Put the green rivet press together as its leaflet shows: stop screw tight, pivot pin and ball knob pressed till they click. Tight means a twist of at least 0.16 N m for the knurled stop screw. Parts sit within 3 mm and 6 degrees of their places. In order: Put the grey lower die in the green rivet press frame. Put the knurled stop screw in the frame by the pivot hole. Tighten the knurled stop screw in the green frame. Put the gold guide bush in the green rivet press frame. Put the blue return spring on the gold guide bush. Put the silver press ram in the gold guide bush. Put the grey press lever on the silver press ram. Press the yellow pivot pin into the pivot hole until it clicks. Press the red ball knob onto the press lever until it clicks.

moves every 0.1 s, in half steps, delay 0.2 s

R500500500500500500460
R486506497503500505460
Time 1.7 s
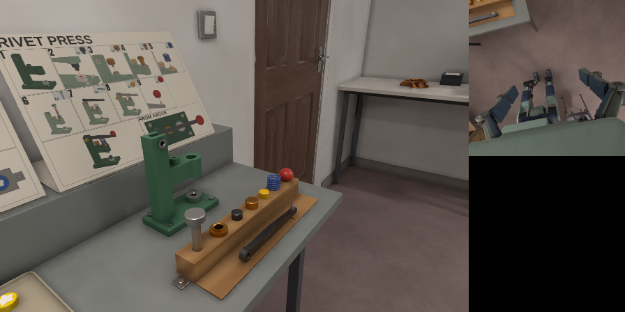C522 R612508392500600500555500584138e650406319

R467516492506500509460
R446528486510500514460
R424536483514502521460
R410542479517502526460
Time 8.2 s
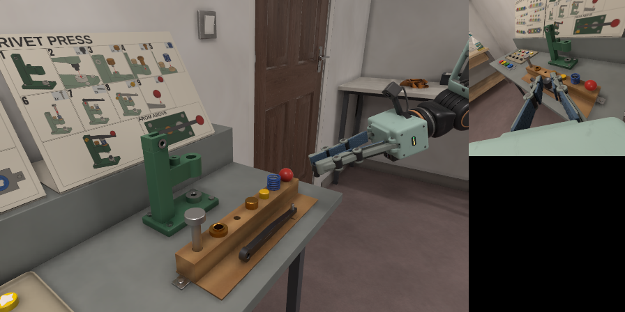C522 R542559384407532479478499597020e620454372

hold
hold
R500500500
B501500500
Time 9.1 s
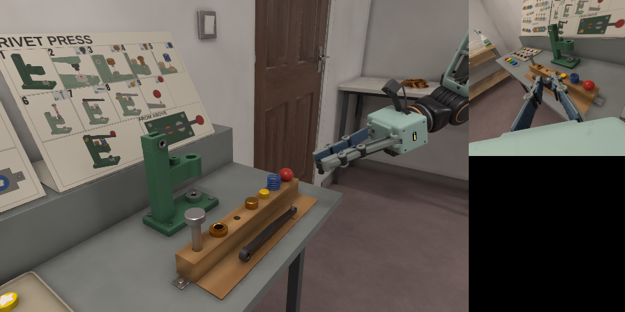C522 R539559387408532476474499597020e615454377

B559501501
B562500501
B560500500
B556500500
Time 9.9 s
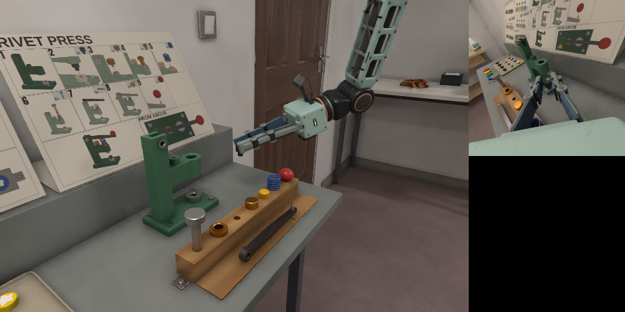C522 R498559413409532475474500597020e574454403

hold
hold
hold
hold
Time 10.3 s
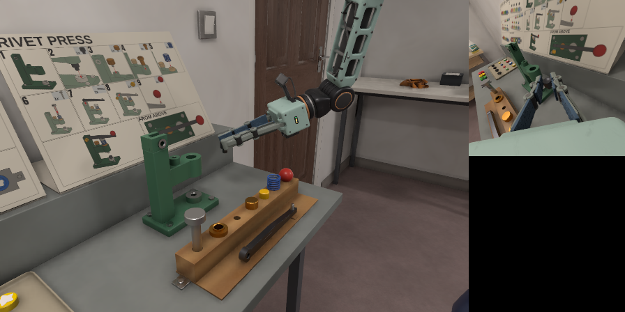C522 R494559416408532475474500596020e571454405

hold
hold
R498502500500492500500
R494506499500484500500
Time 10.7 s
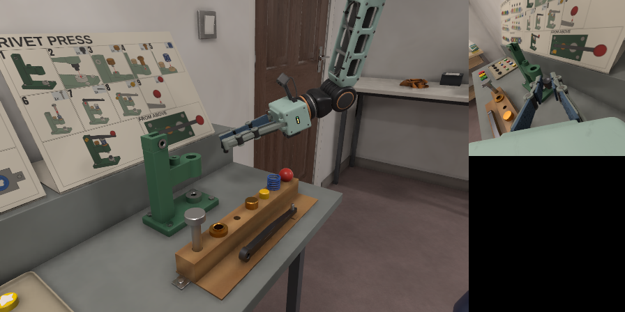C522 R494559416408532475474500597020e571454405

R492512500500476500500
R490514500500470500500
R490516498502466500500
R488516498502466500500
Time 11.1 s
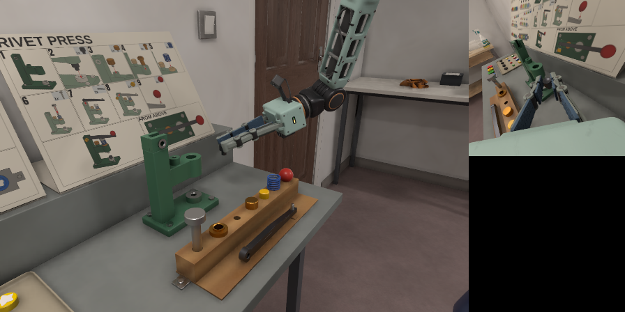C522 R492561415414532459457500590020e569461407

R487522493500470500500
R482530488500476500500
R473542481500484500500
R468550478500492500500
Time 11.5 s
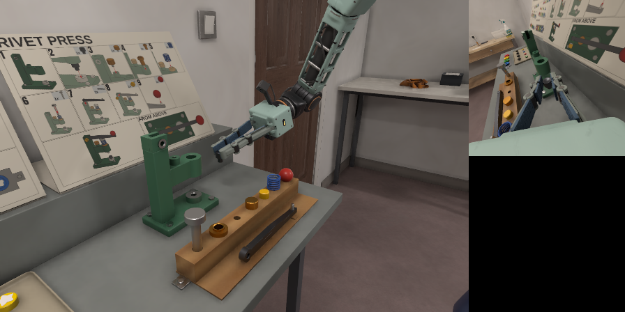C522 R489566414426532440437499577020e564473408

R472546476
R479534482
R489518492502500500500
hold
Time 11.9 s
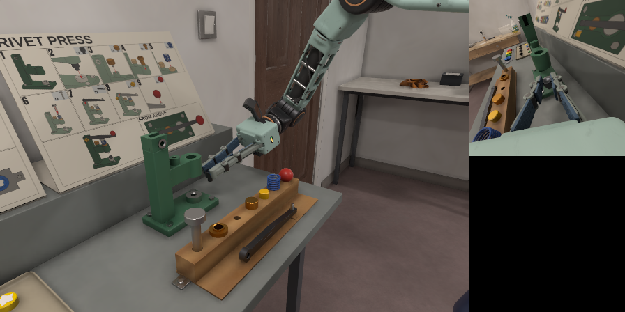C522 R483576409429532437434500575020e560483408

hold
hold
hold
R489502486498500498500
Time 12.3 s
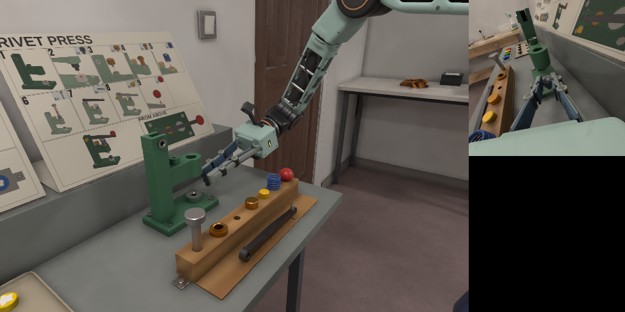C522 R483577409429532437434499575020e560484408

R479506473497498495500
R475504471
R477502479
R479500482
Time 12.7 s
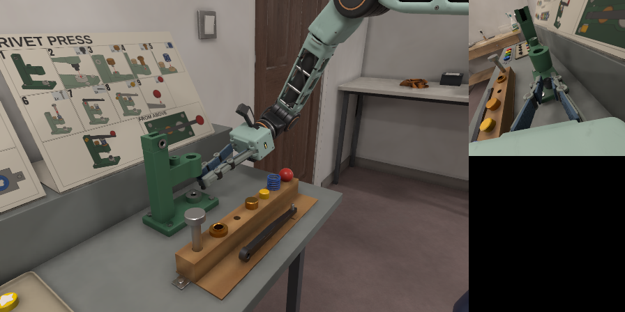C522 R479577404430533436433501574020e557484406

R483502484
R488508490
R495514495
R500516498
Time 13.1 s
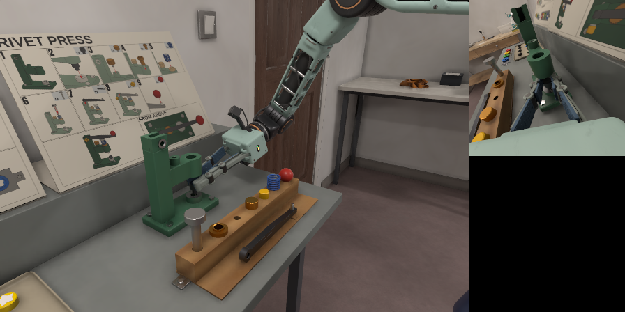C522 R475578401430533436433501574020e555484404

R500516500
R500510500
hold
hold
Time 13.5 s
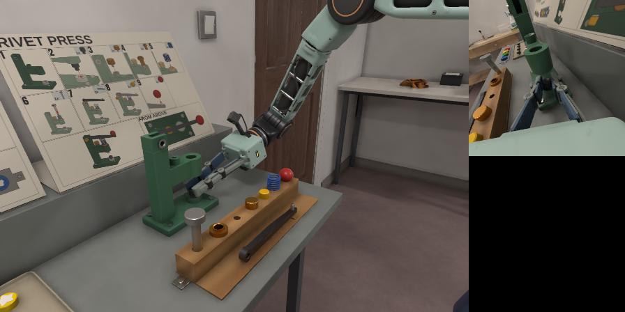C522 R475581401430533436433501574020e555487404

hold
R500500500500500500510
hold
hold
hold
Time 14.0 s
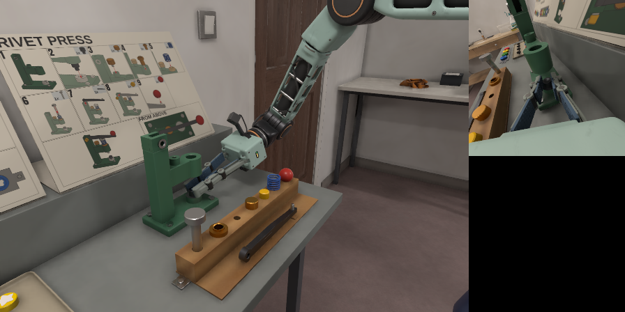C522 R475581401430533436433501574028e555487404

hold
hold
R516492513
R534486527500500500506
R539484530502498498500
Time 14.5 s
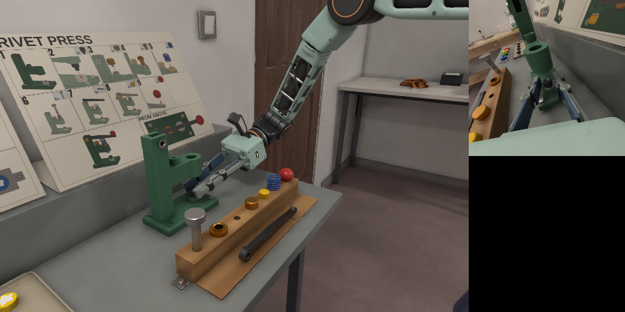C522 R476581402430533436433501574031e556486405

R535484521505496497500
R526486505512494492500
R520490490518490489500
R516488479525486486500
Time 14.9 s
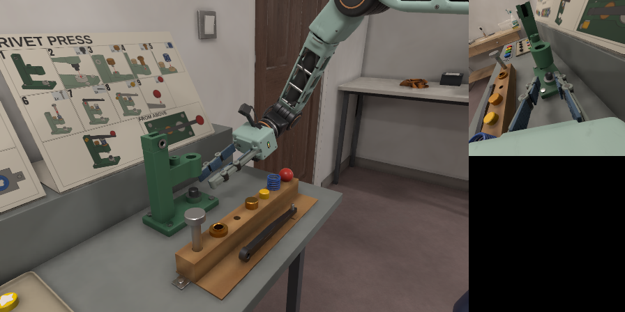C522 R484578407433538436431500573037e558480405

R519490475528484483500
R519488473530484481500
R521488474530484481500
R521488474530484481500
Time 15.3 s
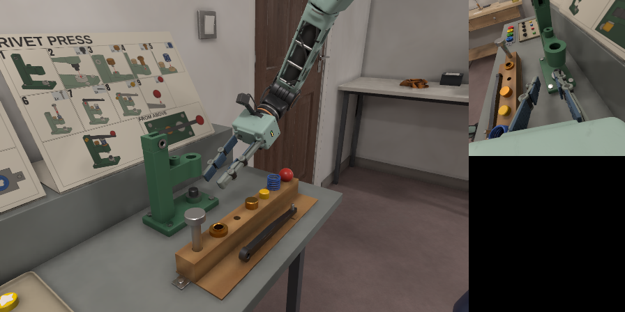C522 R488575401445558440424494564037e553465396

R519488473530484481500
R519486473530484481500
R521488474530484481500
R521488474528484483500
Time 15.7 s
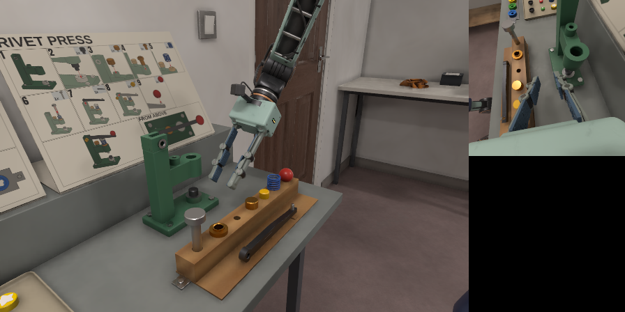C522 R493572396460577450416491553037e549451382

R519488475528484483500
R519488473530484481500
R519488473530484481500
R519486473530484481500
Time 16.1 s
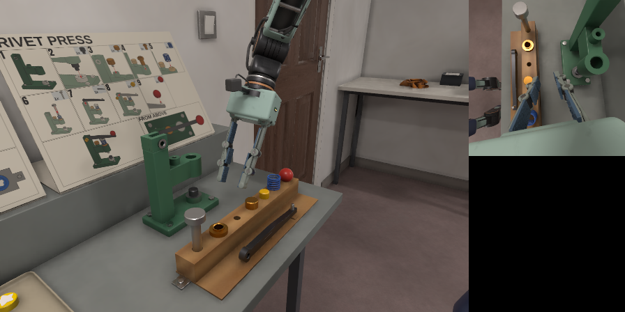C522 R498569390476591465409492541037e547441366

R521488476530484481500
R521488476528484481500
R519490475528486481500
R514498480523488486500
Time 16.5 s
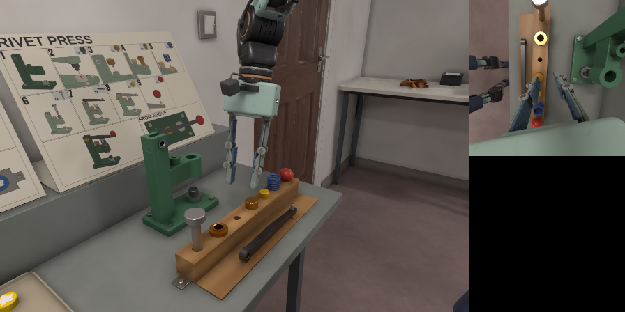C522 R502566385492599485404496528037e547434348

R511506486516492489500
R507518493509496494500
R503528496505498497500
R502520498
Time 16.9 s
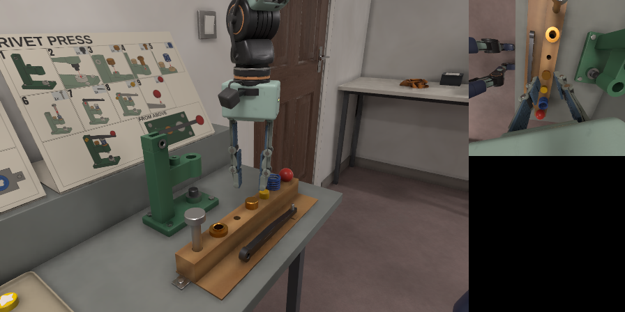C522 R505568382500600499402500521037e545435336

hold
R500500500
hold
hold
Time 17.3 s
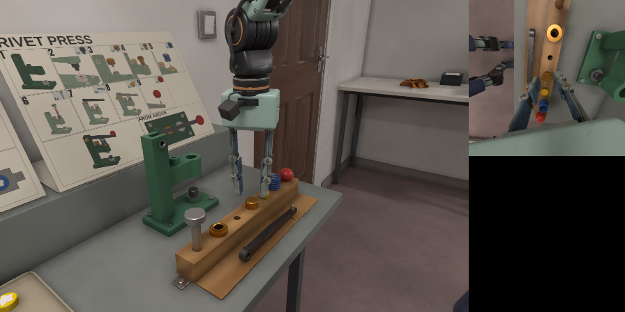C522 R505570381501600499402501521037e544436336

R502516502
R503532505502500500500e489514514
R501538504
R500530502
R500516500
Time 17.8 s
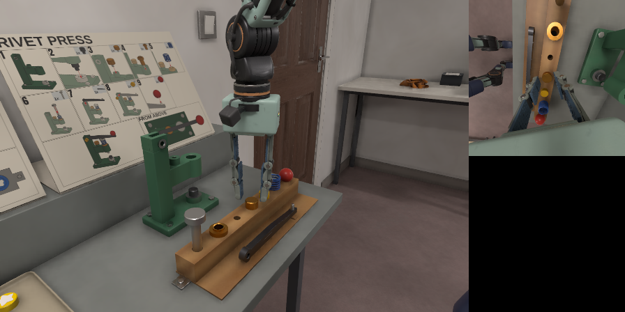C522 R505575382501600500402501521037e542439338

hold
hold
R500500500500500502479
hold
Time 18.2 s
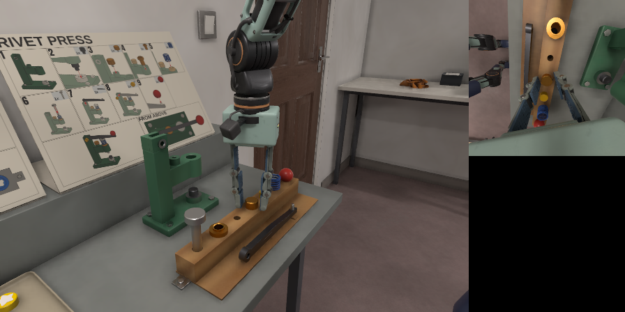C522 R505578382501600500402501521037e541440339

R500500500500500500500
hold
hold
hold
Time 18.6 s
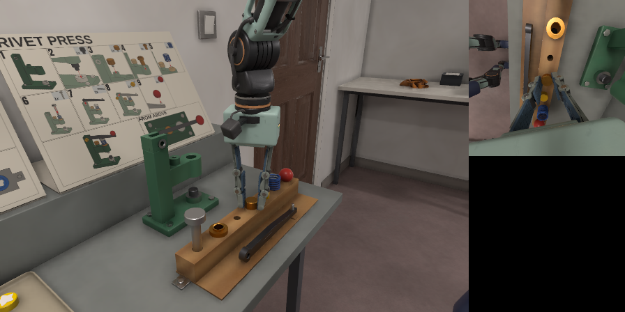C522 R505578382500600500402500521026e541440339

R500478500
R500456500
R496430499
R489416502
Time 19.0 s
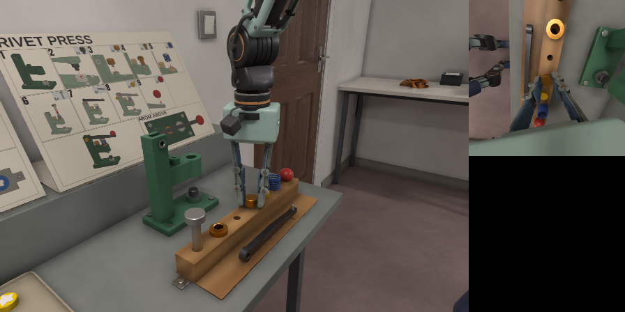C522 R505573382500600500402500521026e543437338

R473414505
R455420510
R434436516
R417448519e472530499
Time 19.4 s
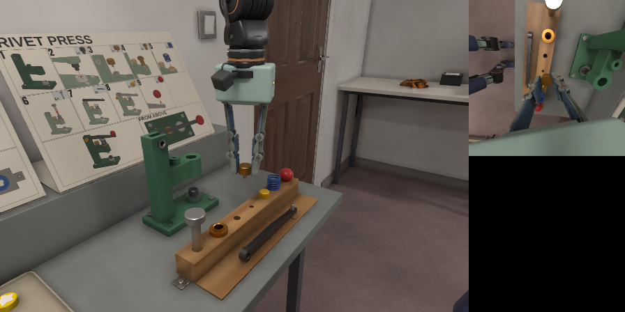C522 R500555383500600500402500521026e549431334

R413462520e461544503
R411472520
R414488522
R426506523
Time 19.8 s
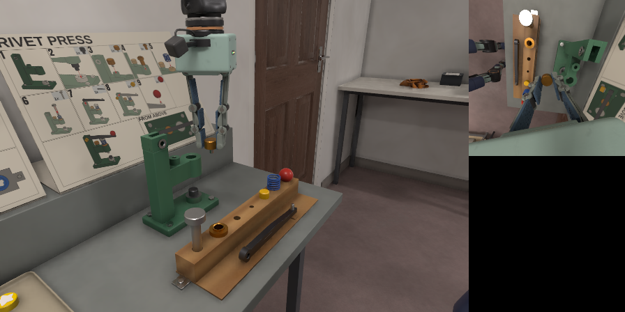C522 R480545387501600500402501521026e541440335

R446514518
R465516514
R482510507
hold
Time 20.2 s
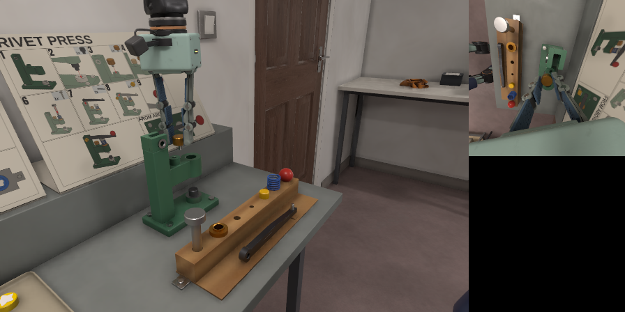C522 R468547391501600500402501521026e534451341

R500500500
hold
hold
R497506495
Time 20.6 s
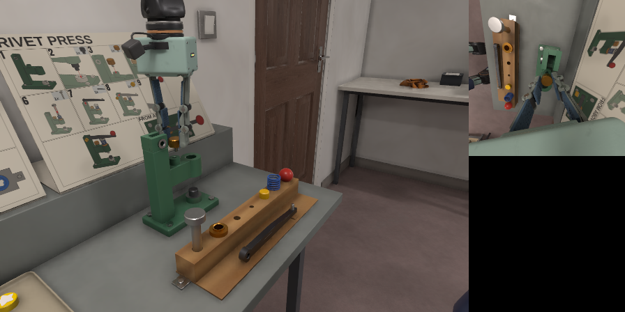C522 R467548391500600500402500521026e534451341

R496514491
R495516493
R498514498
R500512500
R500512500
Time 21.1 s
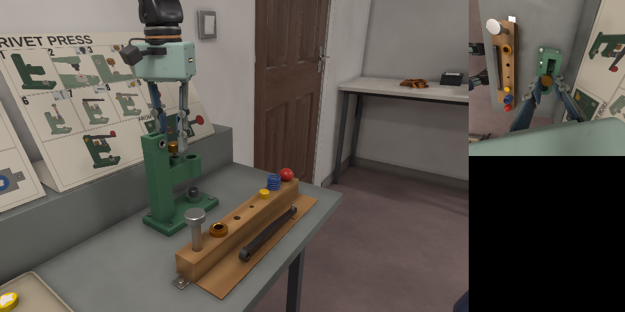C522 R466551390500600500402500521026e533453341

hold
R500502500
hold
hold
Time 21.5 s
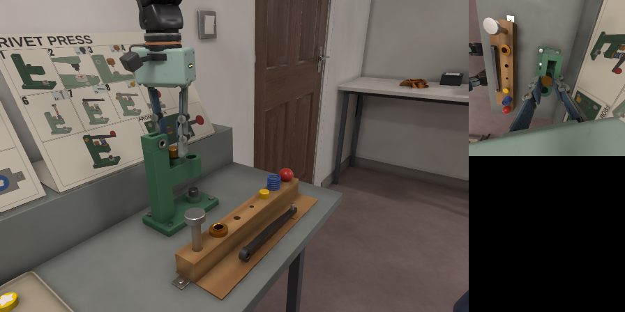C522 R466552390500600500402500521026e533454341

R500502500500532500500
R500502500500562500500
R500502500500572500500
R500502500500572500500
R500502500500572500500
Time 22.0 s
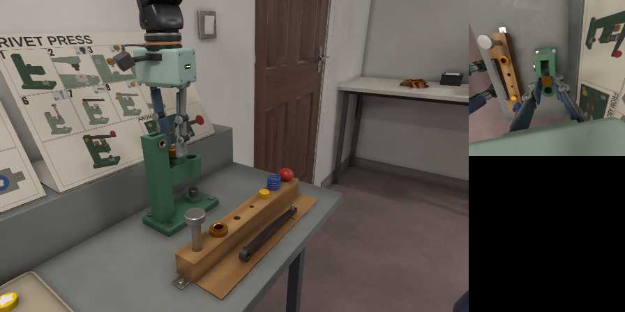C522 R466552390500600500417500555026e532455339

R500502500500568500510
R500502500500540500507
R500502500500514500500
hold
